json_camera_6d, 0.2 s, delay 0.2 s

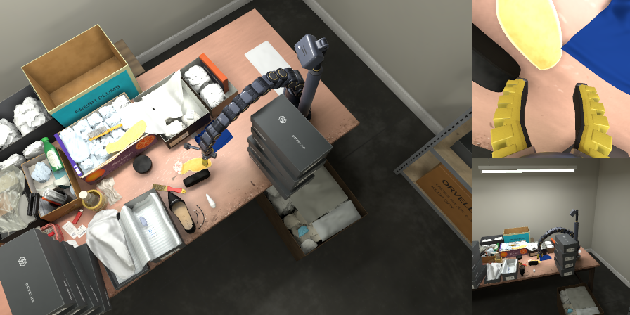R -134 0 1746, -1 28 96, 36 -89 26, 46. Camera 1721, -3 -34 -94
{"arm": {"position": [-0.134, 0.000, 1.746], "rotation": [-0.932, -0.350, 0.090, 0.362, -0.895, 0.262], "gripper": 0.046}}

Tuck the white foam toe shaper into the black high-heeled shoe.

{"arm": {"position": [-0.145, 0.092, 1.715], "rotation": [-0.772, -0.576, 0.270, 0.632, -0.741, 0.226], "gripper": 0.044}}
